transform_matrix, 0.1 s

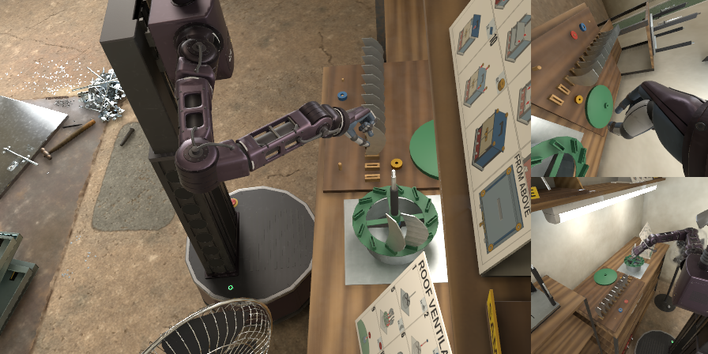R 440 -298 226, 49 -17 -85, 38 92 4, 9, tips 13 24 104, 13 55 105, 6 37 63, -8 33 55, -18 33 50. Base. Camera 379 -1284 1356, -13 62 -77, 98 -2 -18
matrix: -0.782 0.379 0.495 0.440 0.344 0.924 -0.165 -0.298 -0.520 0.041 -0.853 0.226; gripper: 0.009; thumb: 0.013 0.024 0.104; index: 0.013 0.055 0.105; middle: 0.006 0.037 0.063; ring: -0.008 0.033 0.055; little: -0.018 0.033 0.050
base: 0.000 0.000 0.000

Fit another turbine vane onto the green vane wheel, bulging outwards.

matrix: -0.833 0.239 0.500 0.443 0.213 0.971 -0.109 -0.237 -0.511 0.016 -0.859 0.197; gripper: 0.008; index: 0.013 0.054 0.105; ring: -0.008 0.034 0.055; little: -0.017 0.032 0.050
